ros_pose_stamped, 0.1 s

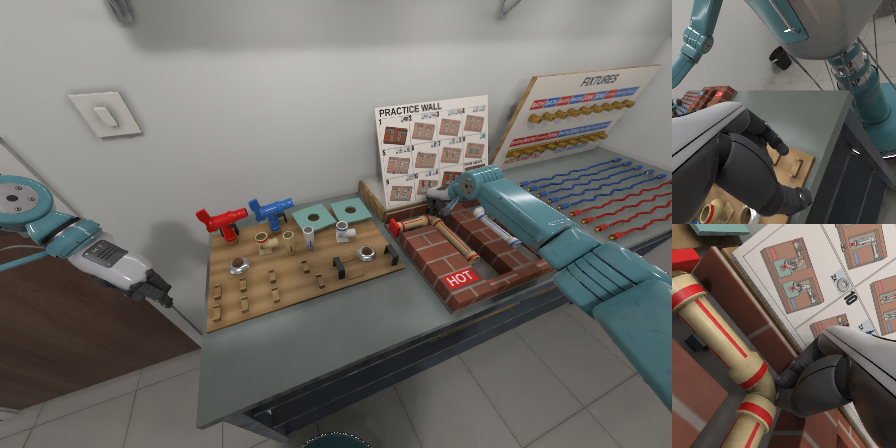R 701 -319 37, 8 -20 -98, 94 34 0, 0, tips 12 42 124, 19 49 125, 6 45 64. L 364 341 123, 0 1 -100, 20 98 1, 29, tips 15 -17 124, 15 -77 125, 6 -44 74. Base. Head 0 43. Camera 154 0 510, 73 0 -68, 0 -100 0
right_pose: {position: {x: 0.7011, y: -0.3192, z: 0.0370}, orientation: {x: 0.570, y: 0.815, z: -0.059, w: 0.088}}
right_gripper: {position: 0.0000}
right_thumb: {thumb_x: 0.0119, thumb_y: 0.0419, thumb_z: 0.1243}
right_index: {index_x: 0.0187, index_y: 0.0492, index_z: 0.1251}
right_middle: {middle_x: 0.0065, middle_y: 0.0449, middle_z: 0.0643}
left_pose: {position: {x: 0.3637, y: 0.3411, z: 0.1230}, orientation: {x: 0.098, y: 0.995, z: 0.003, w: 0.000}}
left_gripper: {position: 0.0287}
left_thumb: {thumb_x: 0.0148, thumb_y: -0.0166, thumb_z: 0.1243}
left_index: {index_x: 0.0153, index_y: -0.0770, index_z: 0.1254}
left_middle: {middle_x: 0.0060, middle_y: -0.0435, middle_z: 0.0741}
base: {forward: 0.0000, left: 0.0000, turn_left: 0.000}
head: {pan: -0.002, tilt: 0.751}

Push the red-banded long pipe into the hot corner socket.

right_pose: {position: {x: 0.7000, y: -0.3181, z: 0.0360}, orientation: {x: 0.570, y: 0.815, z: -0.060, w: 0.086}}
right_gripper: {position: 0.0002}
right_thumb: {thumb_x: 0.0157, thumb_y: 0.0543, thumb_z: 0.1202}
right_index: {index_x: 0.0191, index_y: 0.0353, index_z: 0.1196}
right_middle: {middle_x: 0.0065, middle_y: 0.0451, middle_z: 0.0637}
left_pose: {position: {x: 0.3634, y: 0.3413, z: 0.1231}, orientation: {x: 0.098, y: 0.995, z: 0.003, w: 0.000}}
left_gripper: {position: 0.0286}
left_thumb: {thumb_x: 0.0148, thumb_y: -0.0165, thumb_z: 0.1243}
left_index: {index_x: 0.0153, index_y: -0.0764, index_z: 0.1254}
left_middle: {middle_x: 0.0058, middle_y: -0.0434, middle_z: 0.0738}
base: {forward: 0.0000, left: -0.0001, turn_left: 0.000}
